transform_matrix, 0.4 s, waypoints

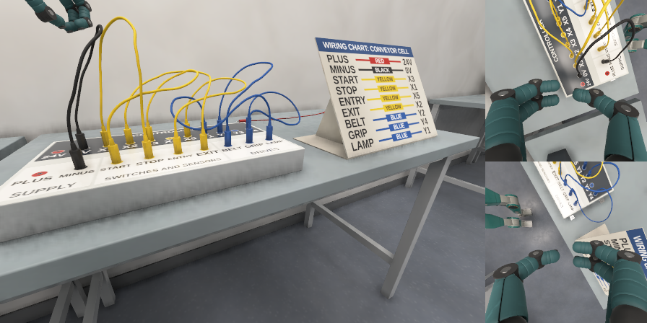R 574 -199 1148, 3 23 -97, 100 0 4, 17, tips 0 -17 129, 12 17 131, -12 17 130. L 620 308 1056, 2 -23 -97, -100 -1 -2, 17, tips 0 17 129, 12 -17 131, -12 -17 130. Base. Head 0 23. Camera 193 0 983, 92 0 -39, 0 -100 0
right matrix: -0.010 0.999 0.035 0.574 0.973 0.002 0.229 -0.199 0.229 0.036 -0.973 1.148; gripper: 0.017; thumb: 0.000 -0.017 0.129; index: 0.012 0.017 0.131; middle: -0.012 0.017 0.130
left matrix: 0.004 -1.000 0.020 0.620 -0.974 -0.008 -0.226 0.308 0.226 -0.018 -0.974 1.056; gripper: 0.017; thumb: 0.000 0.017 0.129; index: 0.012 -0.017 0.131; middle: -0.012 -0.017 0.130
base: 0.000 0.000 0.000
head: 0.001 0.401

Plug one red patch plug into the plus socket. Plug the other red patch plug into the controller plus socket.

right matrix: -0.010 0.999 0.034 0.575 0.973 0.002 0.230 -0.199 0.229 0.036 -0.973 1.148; thumb: 0.000 -0.018 0.129; index: 0.012 0.017 0.130
left matrix: 0.004 -1.000 0.019 0.621 -0.974 -0.008 -0.226 0.308 0.226 -0.017 -0.974 1.056; index: 0.012 -0.017 0.130
base: 0.050 -0.069 0.050
